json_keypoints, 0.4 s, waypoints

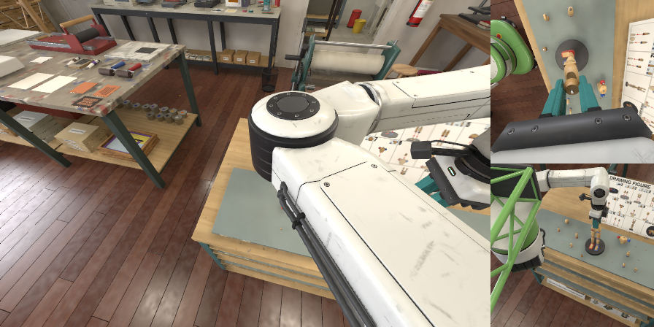R 678 -191 1074, 0 0 -100, 97 -23 0, 26. Base. Camera 518 194 1420, 62 -1 -79, -1 -100 0
{"arm": {"points": [678.0, -191.3, 1193.9, 656.1, -185.6, 1073.8, 700.8, -196.3, 1074.0]}, "base": [0.0, 0.0, 0.000]}

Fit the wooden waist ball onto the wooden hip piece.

{"arm": {"points": [679.0, -190.7, 1181.0, 668.9, -188.8, 1061.1, 688.5, -193.4, 1061.0]}}
